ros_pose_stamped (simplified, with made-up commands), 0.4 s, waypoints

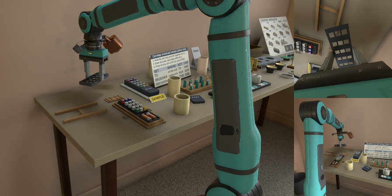R 629 327 108, 0 0 -100, 65 76 0, 56. Camera -440 479 470, 86 -31 -39, -33 -94 3
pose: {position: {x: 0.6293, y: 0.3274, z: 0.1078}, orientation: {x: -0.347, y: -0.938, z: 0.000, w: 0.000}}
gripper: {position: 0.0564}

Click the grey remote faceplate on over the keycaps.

pose: {position: {x: 0.5372, y: 0.2520, z: 0.1076}, orientation: {x: -0.076, y: -0.997, z: 0.000, w: 0.001}}
gripper: {position: 0.0457}
